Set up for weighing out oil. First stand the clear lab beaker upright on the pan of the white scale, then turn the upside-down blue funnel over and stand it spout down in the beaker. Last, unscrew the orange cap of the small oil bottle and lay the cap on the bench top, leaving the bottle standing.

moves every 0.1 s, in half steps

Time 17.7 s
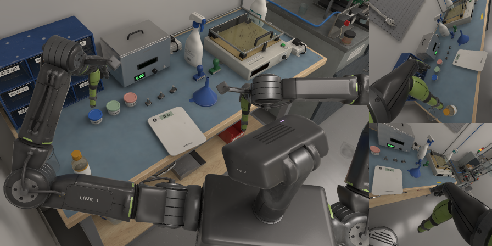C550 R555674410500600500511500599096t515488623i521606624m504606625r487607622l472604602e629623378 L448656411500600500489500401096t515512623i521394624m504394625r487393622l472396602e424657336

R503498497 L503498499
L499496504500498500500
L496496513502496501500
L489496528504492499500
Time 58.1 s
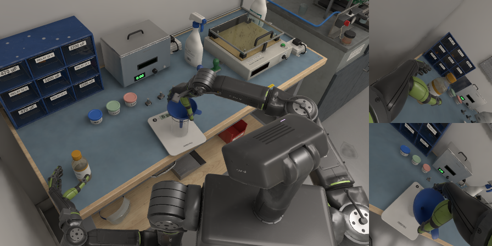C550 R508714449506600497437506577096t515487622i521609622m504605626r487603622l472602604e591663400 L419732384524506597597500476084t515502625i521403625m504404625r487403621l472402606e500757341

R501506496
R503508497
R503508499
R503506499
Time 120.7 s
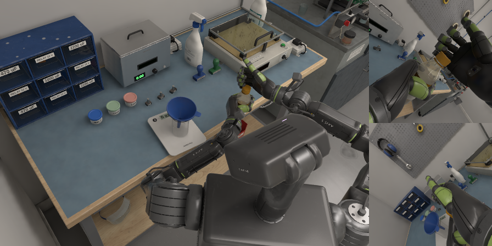C550 R553679450401508492491495600000t565596580i522555581m505555584r488552580l470560586e661687384 L574705459582507557556510418000t520460617i520449620m505460618r489454619l473439609e488741382

Ri500494489m500494488
Ri500496493r500500501l500498498
Rt498501500i500500499m500500499r500499499
Ri500500499m500500499r500499498l500497498
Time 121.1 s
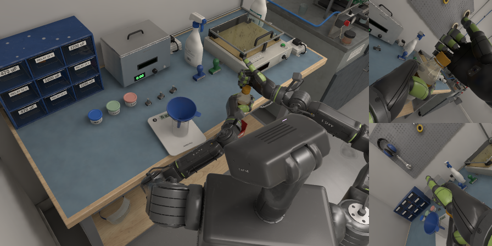C550 R553679451401508492492495600000t565596580i522549571m505550573r488551581l470559585e661687384 L574705459582507557556510418000t520460617i520449620m505460618r489454619l473439609e488741382

Rt498501500m500500498r500499498l500497498 L494496498
Rt498501500i500500498r500499497l500497497
Ri500500497m500500497r500498496l501497497
Rt498501500i500500497m500500496r500498496l501496497
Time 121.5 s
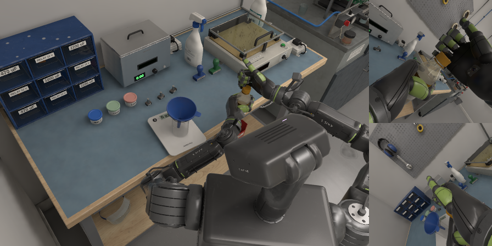C550 R552679450401508492491495600000t562597580i522550569m505550571r488550578l470557584e661687384 L574705458582507557556510418000t520460617i520449620m505460618r489454619l473439609e488741382

Ri500500497r500499496l500496497
R497498495500500500500i500500496m500500495r500499496l500497497
Ri500500496m500500495r500499496
Ri500500496r500499496
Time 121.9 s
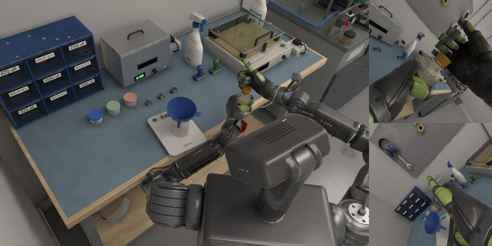C550 R552679450401507491491495599000t561598580i523550565m505550565r488549574l471556582e661687384 L574705458582507557556511418000t520460617i520449620m505460618r489454619l473439609e488741382

Ri501501496m500501496r500499496l500498498
R503498499
Ri500499508m500499508r500501508l499501501
Rt502499500i499510531m499511534r500510524l499506505
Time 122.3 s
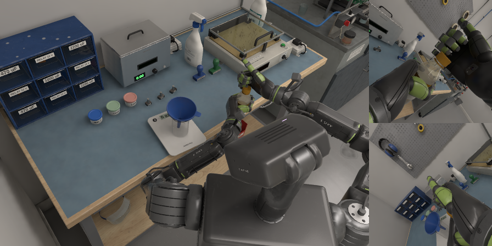C550 R552679450401507491491495599000t561598580i523550562m505549563r488548570l471556582e661688384 L574705458582507557556511418000t520460617i520449620m505460618r489454619l473439609e488741382

Rt503498500i500526540m499529545r499528533l498509508
Rr499529526l498510507
Ri501519513m500522515r499521512l498509505
Ri500511504m500513505r499509503l499505502
